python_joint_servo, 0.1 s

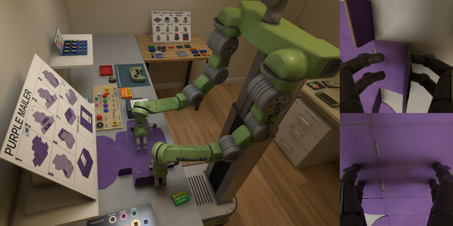R joints -13 -4 36 63 141 116 65, 484 -101 795, 1 0 -100, 0 100 0, 126, tips 19 -74 147, 18 74 146, -18 74 147, -18 -74 147. L joints -2 -14 35 82 144 128 48, 434 147 821, -1 -17 -99, 0 99 -17, 39, tips 19 27 130, 18 -27 130, -18 -27 130, -18 28 130. Torso joints 762. Base. Camera 607 677 1767, -25 -69 -68, -96 24 11
right.servo_j([-0.234, -0.070, 0.621, 1.105, 2.465, 2.025, 1.130])
right.gripper.move(0.126)
right.move_thumb(0.019, -0.074, 0.147)
right.move_index(0.018, 0.074, 0.146)
right.move_middle(-0.018, 0.074, 0.147)
right.move_ring(-0.018, -0.074, 0.147)
left.servo_j([-0.027, -0.249, 0.604, 1.427, 2.516, 2.230, 0.835])
left.gripper.move(0.039)
left.move_thumb(0.019, 0.027, 0.130)
left.move_index(0.018, -0.027, 0.130)
left.move_middle(-0.018, -0.027, 0.130)
left.move_ring(-0.018, 0.028, 0.130)
torso.move(0.762)
base.move(0.000, 0.000, 0.000)

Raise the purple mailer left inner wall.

right.servo_j([-0.235, -0.063, 0.598, 1.093, 2.478, 1.995, 1.146])
right.gripper.move(0.117)
right.move_thumb(0.018, -0.069, 0.149)
right.move_index(0.018, 0.069, 0.148)
right.move_middle(-0.018, 0.073, 0.148)
right.move_ring(-0.018, -0.071, 0.149)
left.servo_j([-0.070, -0.256, 0.639, 1.442, 2.478, 2.287, 0.847])
left.move_thumb(0.018, 0.027, 0.130)
left.move_index(0.018, -0.028, 0.130)
left.move_middle(-0.018, -0.028, 0.130)
